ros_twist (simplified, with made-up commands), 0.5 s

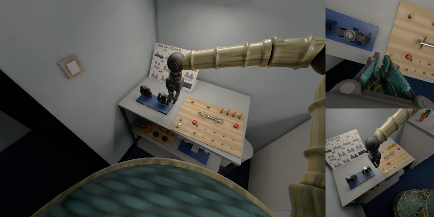R 636 82 169, -1 -1 -100, -25 -97 2, 12. Camera 125 19 684, 62 16 -76, 25 -97 0

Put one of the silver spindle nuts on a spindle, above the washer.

twist: {linear: {x: 0.111, y: 0.196, z: 0.047}, angular: {x: 0.00, y: 0.00, z: -0.02}}
gripper: {position: 0.000}
